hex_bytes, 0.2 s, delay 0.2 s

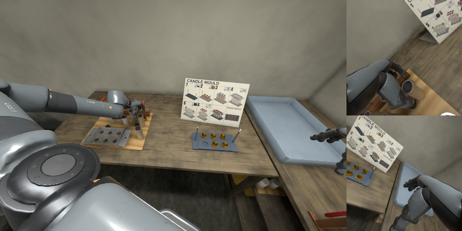R 504 349 182, 1 100 -1, 32 1 95, 96, tips 17 -13 122, 29 106 123, 6 107 125, -18 107 121. L -222 526 543, 1 100 -1, -33 -1 -94, 33, tips 17 -12 124, 27 -80 125, 6 -44 75, -13 -40 66. Base. Head 27 45. Camera 647, 0 70 71, 100 0 0

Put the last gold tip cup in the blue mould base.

80080080080080080000080080080080080080080080080080080080080A7FC80C800800800A6F800800800800800800800800800800800800800800800800800
